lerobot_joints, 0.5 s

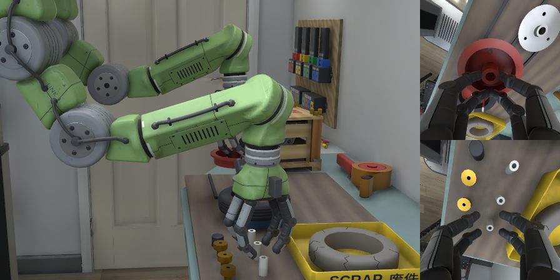R joints 8 -5 26 87 128 138 100, 457 -251 62, 0 1 -100, 94 33 0, 33, tips 19 -25 147, 18 24 147, -18 24 146, -18 -24 147. L joints -8 -14 54 75 61 -142 -84, 480 120 143, 7 -10 -99, 86 51 0, 24, tips 19 20 146, 18 -19 146, -18 -5 145, -18 5 145. Torso joints 822. Base. Camera 275 -1089 442, 11 97 -22, 99 -11 1
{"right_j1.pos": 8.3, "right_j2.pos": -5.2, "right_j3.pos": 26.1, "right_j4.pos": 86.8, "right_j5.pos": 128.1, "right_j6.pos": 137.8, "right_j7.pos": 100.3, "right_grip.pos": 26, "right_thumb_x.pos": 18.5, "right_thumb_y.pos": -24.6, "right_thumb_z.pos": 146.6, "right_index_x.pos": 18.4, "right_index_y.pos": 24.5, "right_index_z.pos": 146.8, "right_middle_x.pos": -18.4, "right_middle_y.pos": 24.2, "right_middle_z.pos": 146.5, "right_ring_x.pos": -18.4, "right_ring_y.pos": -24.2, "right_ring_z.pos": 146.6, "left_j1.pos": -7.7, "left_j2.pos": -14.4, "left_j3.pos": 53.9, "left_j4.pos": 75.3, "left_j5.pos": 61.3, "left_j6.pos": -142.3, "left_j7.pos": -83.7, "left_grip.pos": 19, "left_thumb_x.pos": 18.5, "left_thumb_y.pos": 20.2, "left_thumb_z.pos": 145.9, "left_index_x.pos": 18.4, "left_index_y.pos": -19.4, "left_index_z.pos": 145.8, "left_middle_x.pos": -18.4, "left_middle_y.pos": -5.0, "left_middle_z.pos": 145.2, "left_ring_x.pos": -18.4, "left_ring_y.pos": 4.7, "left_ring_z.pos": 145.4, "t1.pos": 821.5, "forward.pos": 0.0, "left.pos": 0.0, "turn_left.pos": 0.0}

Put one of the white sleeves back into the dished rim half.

{"right_j1.pos": 8.2, "right_j2.pos": -6.1, "right_j3.pos": 27.4, "right_j4.pos": 86.3, "right_j5.pos": 128.0, "right_j6.pos": 137.6, "right_j7.pos": 100.5, "right_grip.pos": 26, "right_thumb_x.pos": 18.5, "right_thumb_y.pos": -24.0, "right_thumb_z.pos": 146.7, "right_index_x.pos": 18.4, "right_index_y.pos": 24.6, "right_index_z.pos": 147.0, "right_middle_x.pos": -18.4, "right_middle_y.pos": 24.6, "right_middle_z.pos": 147.2, "right_ring_x.pos": -18.4, "right_ring_y.pos": -24.6, "right_ring_z.pos": 147.3, "left_j1.pos": -23.0, "left_j2.pos": -2.2, "left_j3.pos": 52.1, "left_j4.pos": 64.8, "left_j5.pos": 58.8, "left_j6.pos": -140.3, "left_j7.pos": -72.4, "left_grip.pos": 7, "left_thumb_x.pos": 18.5, "left_thumb_y.pos": -0.9, "left_thumb_z.pos": 137.0, "left_index_x.pos": 18.4, "left_index_y.pos": 11.3, "left_index_z.pos": 131.0, "left_middle_x.pos": -18.4, "left_middle_y.pos": 23.1, "left_middle_z.pos": 127.4, "left_ring_x.pos": -18.4, "left_ring_y.pos": -23.6, "left_ring_z.pos": 127.6, "t1.pos": 820.6, "forward.pos": 0.1, "left.pos": 0.1, "turn_left.pos": 0.0}
